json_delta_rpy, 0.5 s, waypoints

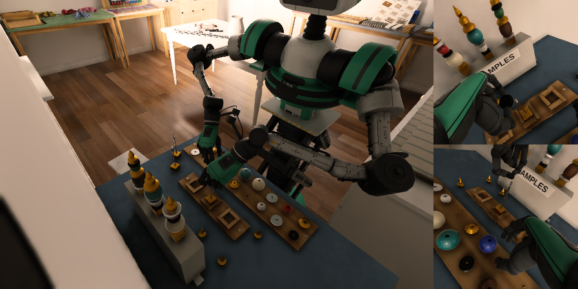R 378 -89 76, -10 24 -96, 93 38 -1, 39, tips 15 20 124, 24 74 125, 6 73 125, -10 40 66, -22 39 60. L 498 33 145, 0 -22 -97, -99 14 -3, 14, tips 17 -27 106, 17 -68 108, 6 -45 62, -10 -43 56, -22 -42 51. Base. Camera 797 381 702, -50 -56 -66, -75 66 1

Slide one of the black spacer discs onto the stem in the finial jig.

{"right": {"position": {"x": 0.8, "y": 0.2, "z": 0.7}, "grip": 0.40, "thumb": {"thumb_x": -0.2, "thumb_y": 0.2, "thumb_z": 0.1}, "index": {"index_x": 0.0, "index_y": 0.1, "index_z": 0.0}, "middle": {"middle_x": 0.0, "middle_y": 0.2, "middle_z": 0.1}, "ring": {"ring_x": 0.0, "ring_y": 0.0, "ring_z": 0.6}, "little": {"little_x": 0.5, "little_y": -0.1, "little_z": -0.2}}, "left": {"position": {"x": -3.3, "y": -15.8, "z": -6.0}, "rotation": {"roll": 6.9, "pitch": -1.9, "yaw": -0.1}, "grip": 0.00, "thumb": {"thumb_x": -0.9, "thumb_y": -3.9, "thumb_z": -2.0}, "index": {"index_x": 1.1, "index_y": 6.5, "index_z": -3.1}, "middle": {"middle_x": 0.0, "middle_y": 0.0, "middle_z": -0.1}, "ring": {"ring_x": -0.3, "ring_y": -0.7, "ring_z": -0.7}, "little": {"little_x": 0.7, "little_y": 0.8, "little_z": 0.9}}, "base": {"forward": 0.1, "left": 0.0, "turn_left": 0.0}}
